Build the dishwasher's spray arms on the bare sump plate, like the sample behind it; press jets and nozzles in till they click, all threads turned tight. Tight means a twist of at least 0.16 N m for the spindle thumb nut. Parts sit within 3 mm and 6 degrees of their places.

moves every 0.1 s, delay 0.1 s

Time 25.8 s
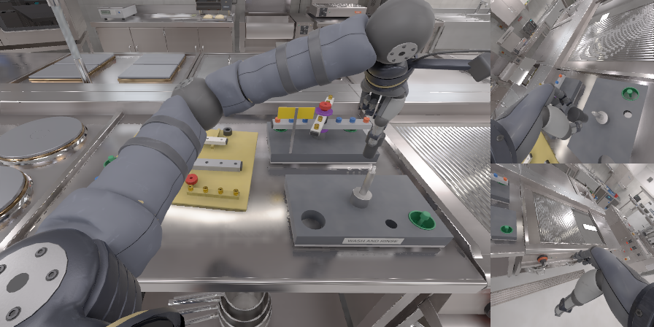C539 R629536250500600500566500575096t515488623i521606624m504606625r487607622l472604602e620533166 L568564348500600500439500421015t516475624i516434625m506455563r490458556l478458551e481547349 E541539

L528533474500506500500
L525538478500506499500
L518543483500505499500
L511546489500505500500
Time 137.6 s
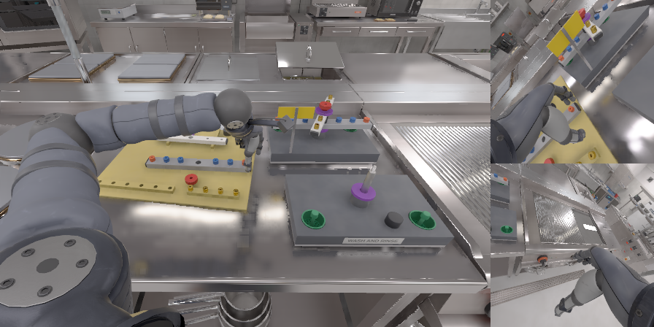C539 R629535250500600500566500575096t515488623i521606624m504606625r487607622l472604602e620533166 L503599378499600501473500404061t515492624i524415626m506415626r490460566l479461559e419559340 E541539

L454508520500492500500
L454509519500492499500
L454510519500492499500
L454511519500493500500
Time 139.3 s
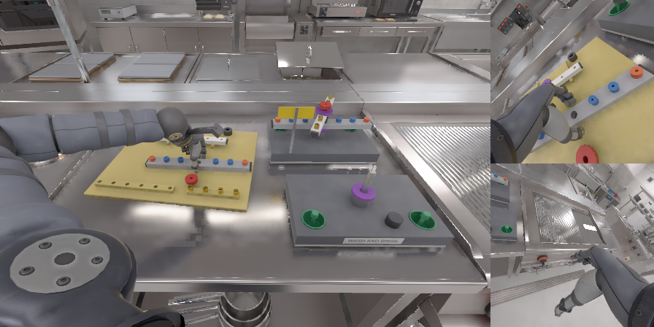C539 R629535250500600500566500575096t515488623i521606624m504606625r487607622l472604602e620533166 L465616394500600500493500400050t515486624i524420626m506421626r490460566l479461559e398552323 E541539

L500500499t500496500i500506500m500505500
Lt500496500i500506500m500506500
L500500500t500496500i500506500m500506500
Lt500496500i500506500m500506500
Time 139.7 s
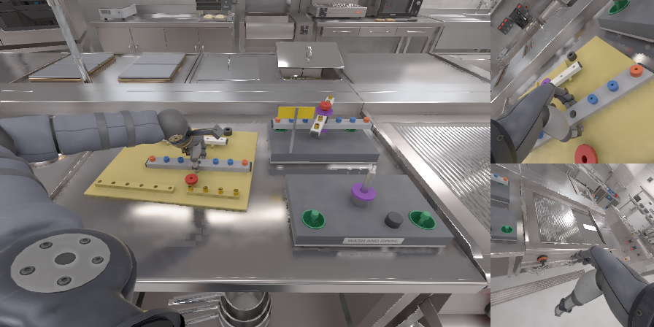C539 R629535250500600500566500575096t515488623i521606624m504606625r487607622l472604602e620533166 L465617394500600500493500400038t515481624i524428626m506428626r490460566l479461559e398552323 E541539

Lt500496500i500504500m500500499
Lt500499500m500502499
Lt500491498i499505498m500505498r500500499l500500499
Lt501483496i499509497m500510497r500500497l500500497
L500497500t502478494i499512496m500511496
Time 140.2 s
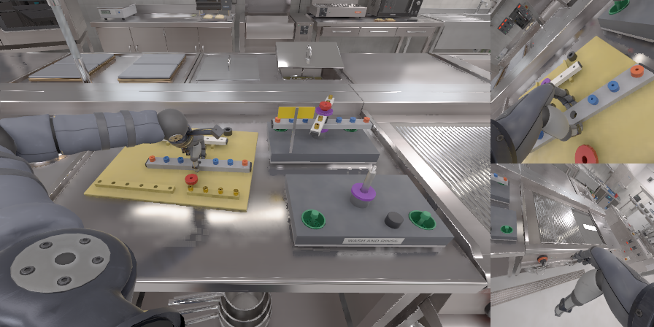C539 R629535250500600500566500575096t515488623i521606624m504606625r487607622l472604602e620533166 L465617394500600500493500400033t515479624i524431626m506431625r490460566l479461559e399552323 E541539

L501492499i499511497r500500497l501500497
L506484497500499500500i498511497r500500497
L513477495l501499498
L526473490r500500497l500500498
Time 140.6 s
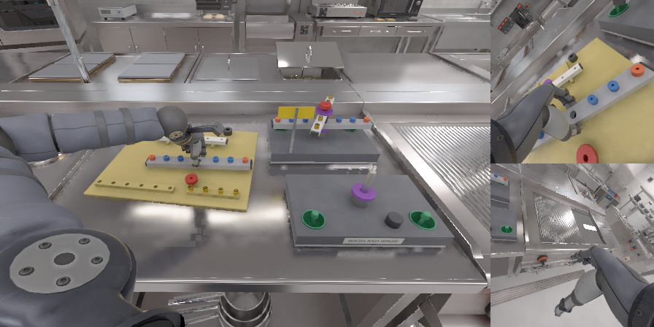C539 R630535250500600500566500575096t515488623i521606624m504606625r487607622l472604602e620533166 L467612393500600500494500400031t515478624i524432625m507432625r491460561l479461555e399552323 E541539

L537472485
L543475482m499511497r500499497l500500498
L544477482500499500500e526508525
L544478482e530506526
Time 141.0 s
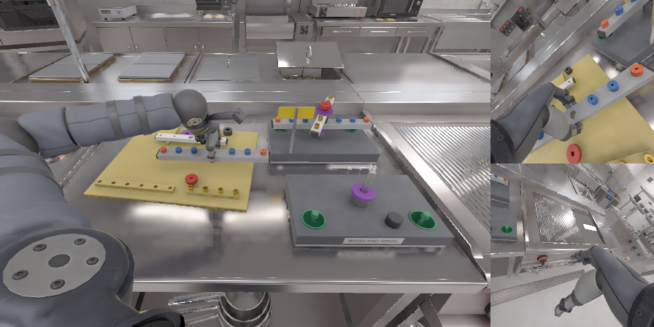C539 R630535250500600500566500575096t515488623i521606624m504606625r487607622l472604602e620533166 L480602388500600500494500400031t516478624i523432625m507432625r491460559l479461553e405555329 E541539

L544479481500499500500r499499499l500499499e535507526
L545481481e539505526
L545482481e542505524
L545482481500499500500t501478494r500499499l500499499e545503522
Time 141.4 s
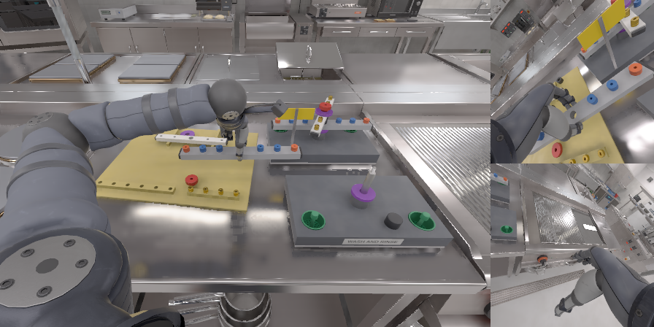C539 R630536250500600500566500575096t515488623i521606624m504606625r487607622l472604602e620533165 L500594379500600500495500400031t516478624i523432625m506432626r490459557l479459552e420558340 E541539

L546483481e548501520
L546483481e551499517
L546483481500499500500e551496514
L546484481e549484510
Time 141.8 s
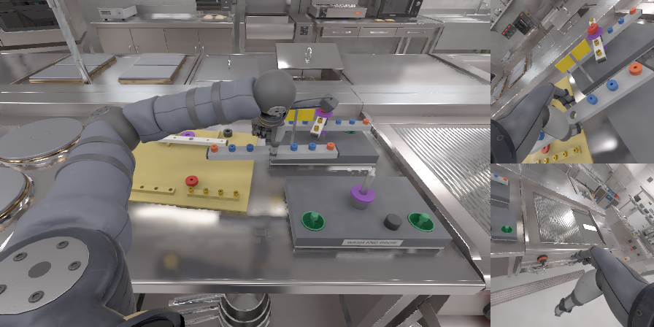C539 R630537250500600500566500575096t515488623i521606624m504606625r487607622l472604602e620533165 L520587371500600500496500400031t516478624i523432625m506432626r490458556l478458551e441559349 E541539

Re500498500 L546484480e547473505
L546484480500499500500e547466501
L546486480e544465497
L546487481e544464492
